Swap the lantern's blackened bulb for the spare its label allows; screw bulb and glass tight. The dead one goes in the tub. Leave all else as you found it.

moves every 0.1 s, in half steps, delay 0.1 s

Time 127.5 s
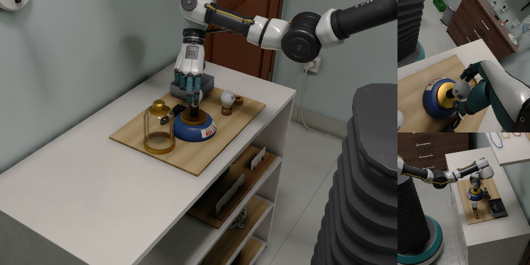C535 R501667531500600500485500401053t515513624i524581625m506581625r490540566l479540559e566614512

R502496498t500505500i500495500m500495500
Rt500504500i500495500m500495500
Rt500499500i500495500m500495500
R502496498i500495500m500495500
R502496498502514500500t500501500i500499500m500499500
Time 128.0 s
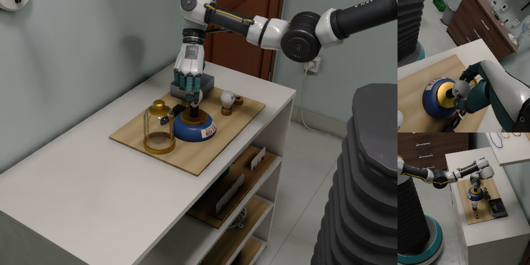C535 R501667531500600500485500401042t515517625i524573626m506573625r490540566l479540559e566614512

R502498500502536500500t500508499i500497499m500498499r500500499
R504498499500562500500t500514498i499495499m500496498r500500497l500500498
R504498499500582500500t501515497i499492498m500493497l501500497
R504496497500596502500m500493498r500500497
R504496497500606502500t502514498i499491498m500492498r500500497l501501498
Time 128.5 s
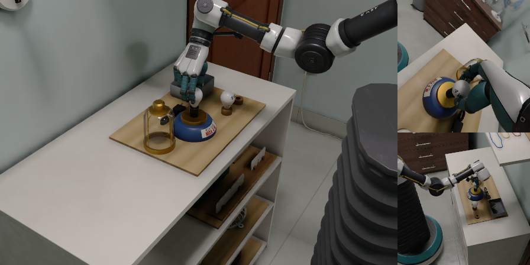C535 R501667531501600500448501415039t515519624i524573625m506573625r490540564l479540557e579624514

R501496496500608502500l500500498
R501496496500610500500r500500497l500500498
R501496496500610500500
R501498496500608502500r500500497l500501498
R501496496502608502500
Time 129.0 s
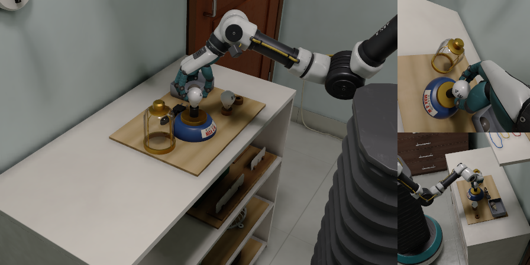C535 R501667531501600500400501495039t514519624i524573625m506572625r491540560l479540554e596638505

R501496496502608500500
R501498496502610498500r499501498l500501498
R501498496502610498500
R501496496502608500500
R501496496502602500500
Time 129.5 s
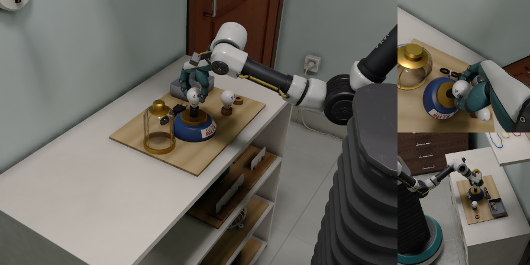C535 R501668531500600499440501580039t515519624i524573625m506572625r490541557l478541552e588641484

R499496496502590498500r500502499
R499496496502572498500
R499496496502560498500
R501496496500556500500
R501496496500554500500t504514498
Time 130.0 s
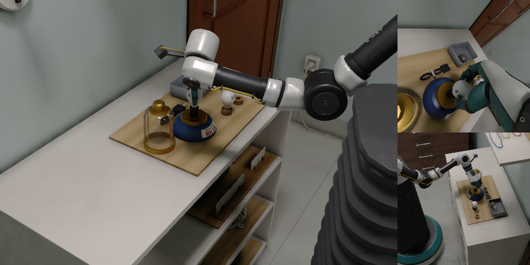C535 R501668531500600500510500600039t514519624i524572625m506572625r490543556l478542551e573633479

R499496496500554498500
R499496496500554498500
R501496496500556500500
R503496495500544498500t507514498m499491498
R503494495500524498500
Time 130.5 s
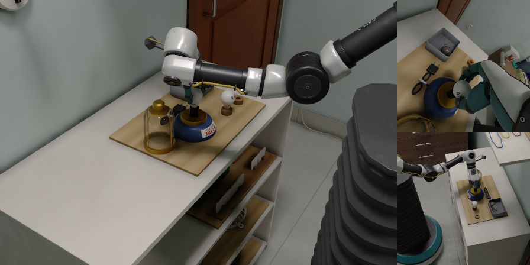C535 R501668532499600500555500583038t512519624i524572625m507573625r490543556l478542551e562623481

hold
Rt508514497
hold
R501494496500500500500t504507499i499496500m500495499
R501494496t499500500i500499500m500501500
Rt499498500i500502500m500502500
Rt499496500i500504500m500504500
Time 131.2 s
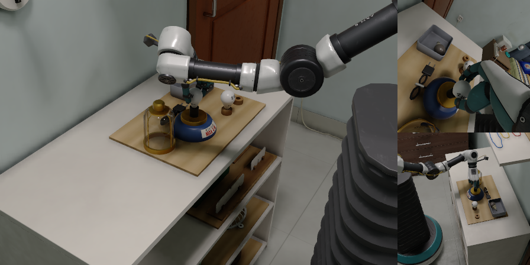C535 R501668531500600500563500577040t513518624i525573626m506574626r490543556l478542551e560621482

R501486496t500495500i499506500m500505500r500499502l500499501
R502468498t501497500i499505500r500497503l500498504
R500450498500486500500t502499500i499503500r500498506l500499503
R499436496500460500500m500500499r500499504l501499505
R487440484500434500500r500500503
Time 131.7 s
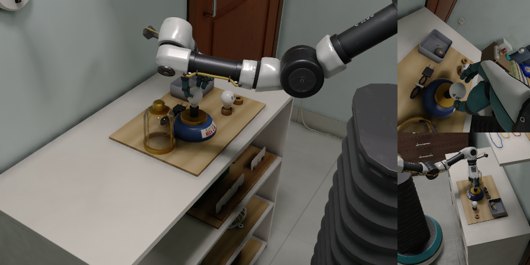C535 R500661531500600500558500582050t514514624i524579625m506579626r490540560l478540554e560621482

R468452467500418500500r500500502l501499504
R453472454502412500500r500500502
R444486449502408500500r500500502l500500502
R442496448500408500500r500500502
R442498448500408500500r500500502l500500501
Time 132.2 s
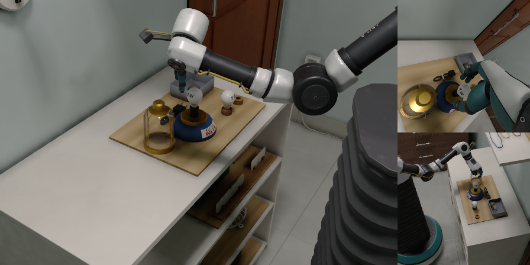C535 R490652522501600500485500599050t514514624i524579625m506579625r490540564l479539559e566627474

R449498453500418502500r500500502
R456500457500428502500
R468506467500444500500
R478510478498460500500
R490508488498476502500
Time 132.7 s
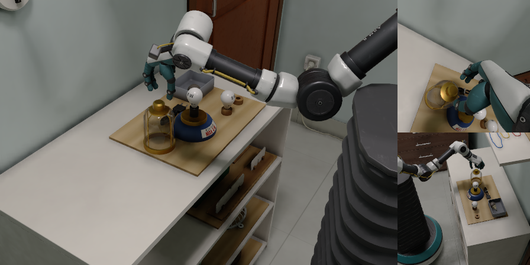C535 R478654512501600501429500570050t514514624i524579625m506579625r490540566l479539560e567629470

hold
R502498498500498500500
hold
hold
R502508498t501505500i500495500m500496500
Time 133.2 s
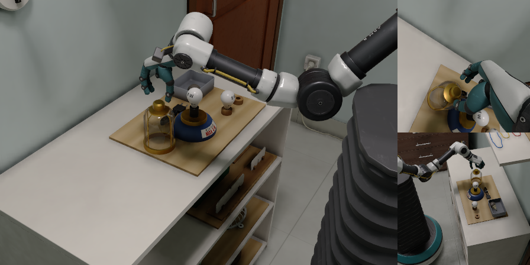C535 R477655511500600500424500565050t514514624i524579625m506579625r490540566l479539560e568629471

R504520497
R504528497i500495500m500496500
R504528497t500504500i500495500m500496500
R504524497t500504500i500495500m500496500
R502516498i500495500m500496500
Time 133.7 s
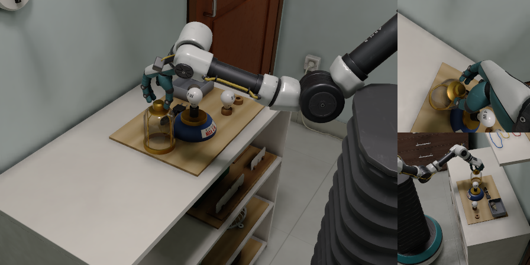C535 R477661511501600500424500565038t515520624i524572625m506573625r490540566l479539560e569631471

R502506498t500504500i500495500m500496500
R502500498t500504500i500495500m500496500
Rt500504500i500495500m500496500
Rt500504500i500500499m500496500
Rt500499500m500496500
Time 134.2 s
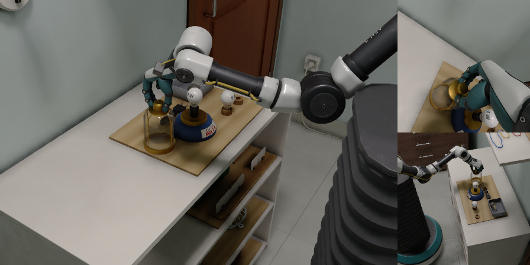C535 R477663511500600500424500565028t515524625i524567626m506568625r490540566l479539560e570631471

Rt500505499i499496499m500499500
R502494498t501515496i499490498m500494498r500500498l500500498
R502478498500496500500t501518495i499490498m500494497r500500497l501500497
R502456498500486500500t501519495i499490498m500492497
R500428498500464502500t502521494i498488497m499491496r500500497l501501497
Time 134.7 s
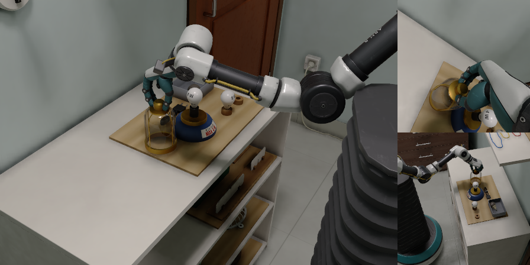C535 R477661511501600500423501563025t515526624i524566625m507566625r490540564l479539557e570631471

R502410498500442502500t503524493i498487497m499490496r500500497
R502396500500426500500t503526491i498486495m499488495l500500498
R504392499500418500500t503527490i498485495r500500497l500500498
R509390506500414500500l500500498
R523398514500414500500r500501497l500501498
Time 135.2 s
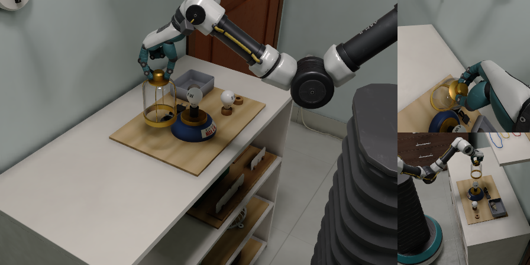C535 R477638511500600500401500510024t515527624i524566625m506566625r490540560l479540554e566627481

R545420534500414500500
R566446551498414500500
R576472561498418498500t504526491r500501498l500501498
R574488560498424498500
R564496549498436498500
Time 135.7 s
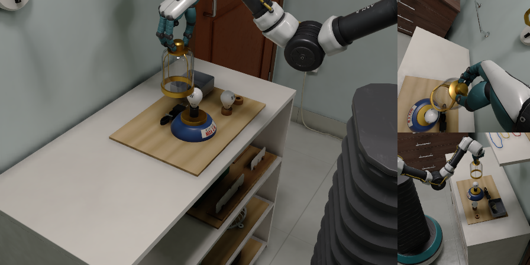C535 R491624523500600501421500439024t515527624i524566625m506566625r490541557l478541552e568618509

R550496538498450500500i497484495r499502499
R535496524500464500500
R523496516500478500500
R511496506500490498500
hold
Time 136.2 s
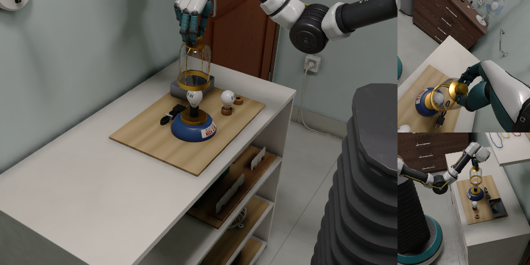C535 R501624531500600500447500415024t515527624i524566626m506566625r490543556l478542551e574613522

hold
R502494498500500500500
R504496497
R503508495
R503522495500498500500
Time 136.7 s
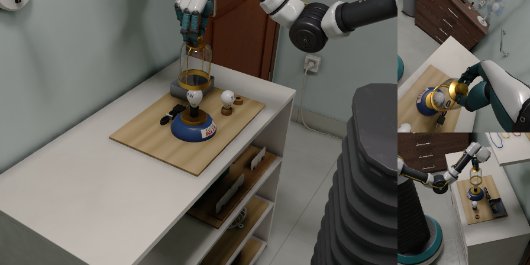C535 R501624531500600500448500415024t515527624i524566626m506566625r490543556l478542551e574612523

R503538495500492500500
R503550495500484500500
R503558495500478500500
R502562498500474502500
R502560498500474502500
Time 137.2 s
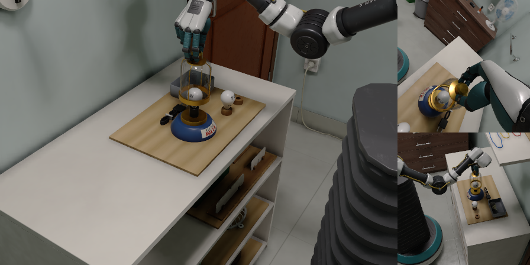C535 R501638531500600500459500409024t515527624i524566626m506566625r490543556l478542551e574615520

R502556498502478500500
R501544496502484500500
R503532495
R504518497500496502500
R504508497
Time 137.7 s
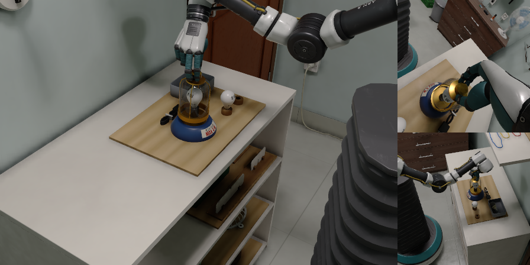C535 R501651531500600500473500404024t515527624i524566626m506566625r490543556l478542551e572616516

R502500498
hold
hold
Rt505529490i498483494m500488495
R505496495500504500500t505530489
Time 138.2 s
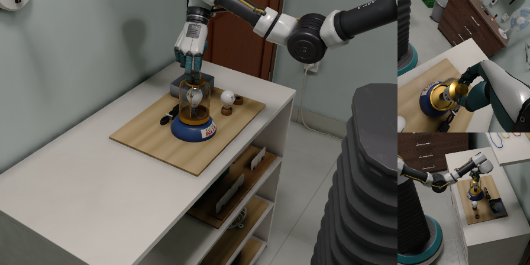C535 R501652531500600500474500404024t514526624i523565625m506565625r490543556l478542551e572616516

R505496495500522500500
R503496495500546498500
R503498495500574500500
R503498495500596500500
R505498495500606500500
